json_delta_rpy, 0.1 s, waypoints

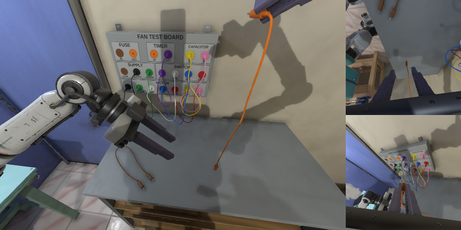R 414 -148 507, 62 52 -58, 14 -81 -58, 10. L 377 10 197, -6 -70 -71, 100 -8 0, 48. Base. Head 0 40. Camera 155 0 504, 77 0 -64, 0 -100 0

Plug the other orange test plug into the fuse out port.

{"right": {"position": {"x": 0.0, "y": 0.0, "z": 0.1}, "grip": 0.00}, "left": {"position": {"x": 0.5, "y": 0.2, "z": 0.6}, "rotation": {"roll": 0.0, "pitch": -0.3, "yaw": 0.0}}, "base": {"forward": 0.1, "left": 0.0, "turn_left": 0.0}, "head": {"pan": 0.7, "tilt": -0.2}}
